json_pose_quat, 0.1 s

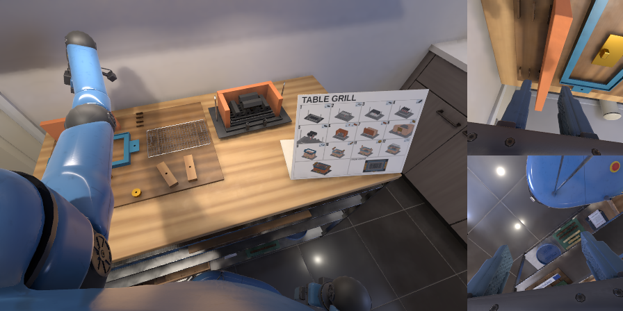R 174 -213 781, 0 0 -100, 0 100 0, 94. L 561 707 1023, -24 41 -88, -87 -49 1, 38. Base. Camera 100 19 1529, 57 14 -81, 24 -97 0
{"right": {"position": [0.174, -0.213, 0.781], "rotation": [0.000, -0.001, 1.000, 0.001], "gripper": 0.094}, "left": {"position": [0.561, 0.707, 1.023], "rotation": [0.120, -0.838, 0.489, 0.211], "gripper": 0.038}, "base": [0.000, 0.000, 0.000]}

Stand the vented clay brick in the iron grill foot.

{"right": {"position": [0.175, -0.214, 0.780]}, "left": {"position": [0.562, 0.706, 1.024]}, "base": [-0.012, 0.021, -0.001]}
